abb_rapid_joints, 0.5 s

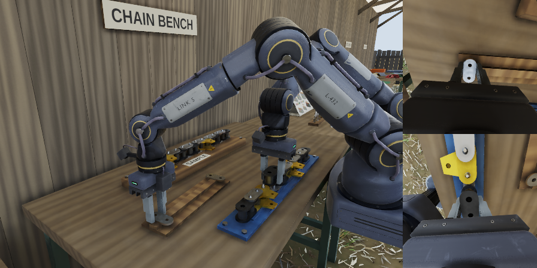R joints -46 64 25 79 -36 64 -5, 298 236 58, 0 0 -100, 100 1 0, 36. L joints 39 39 5 72 -23 60 -21, 472 531 30, 0 0 -100, 7 -100 0, 30. Torso joints 507. Base. Camera 33 902 397, 59 -76 -28, -79 -61 -2
T_ROB_R: MoveAbsJ [-46.4,64.4,24.9,79.2,-36.1,63.8,-5.5], vmax, fine, tool0;
T_ROB_R: g_MoveTo 35.8;
T_ROB_L: MoveAbsJ [38.5,38.6,5.2,71.8,-22.8,60.0,-21.1], vmax, fine, tool0;
T_ROB_L: g_MoveTo 30.4;
Set_torso [507.0];
Set_base [0.0,0.0,0.0];

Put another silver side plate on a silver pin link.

T_ROB_R: MoveAbsJ [-46.4,66.9,23.5,80.2,-37.3,60.5,-4.8], vmax, fine, tool0;
T_ROB_R: g_MoveTo 0.0;
T_ROB_L: MoveAbsJ [38.6,38.6,5.3,71.7,-22.7,60.0,-21.1], vmax, fine, tool0;
T_ROB_L: g_MoveTo 0.0;
Set_base [-0.2,-0.1,0.0];
